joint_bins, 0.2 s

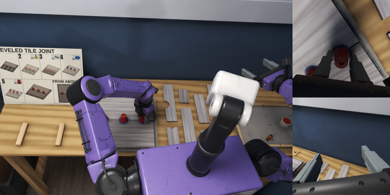R joints 147 122 77 144 61 76 -16, 416 -375 393, 94 16 -29, 22 -95 21, 94. L joints 120 15 45 102 101 62 -9, 466 66 50, 0 0 -100, -84 -54 0, 42. Torso joints 731. Base. Camera -183 236 1048, 60 -16 -78, -19 -98 6

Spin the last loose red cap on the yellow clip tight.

128 128 128 128 128 128 128 255 135 131 132 130 131 134 125 114 128 128 128 128
